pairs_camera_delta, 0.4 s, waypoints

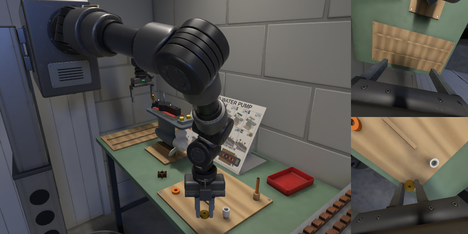R 86 283 705, 5 94 34, 100 -3 -6, 27. L -185 -107 1354, 4 94 33, -82 22 -53, 110. Base. Camera 560, -3 -94 -34

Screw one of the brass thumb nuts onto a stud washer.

R: position x=-9 y=-163 z=+36 rotation rx=-1.1 ry=-22.5 rz=-7.3 grip=-9 | L: position x=+0 y=+0 z=+0 | base forward=+0 left=+0 turn_left=+0.0
